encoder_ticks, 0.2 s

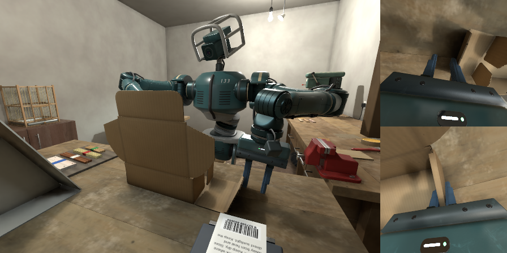R joints 100 25 -115 94 -109 60 -104, 561 -96 24, 44 0 -90, 1 -100 0, 10. L joints 83 46 -81 80 -90 89 -146, 539 265 52, 0 -11 -99, 1 -99 11, 33. Torso joints 327. Base. Camera 970 302 298, -87 -44 -23, -45 89 -1
3188,2333,740,3119,810,2736,869,10,2987,2572,1128,2962,1019,3060,389,33,327,0,0,2048

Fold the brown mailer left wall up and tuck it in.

3184,2328,740,3114,811,2732,865,9,2967,2572,1129,2954,1026,3039,377,46,327,0,0,2048
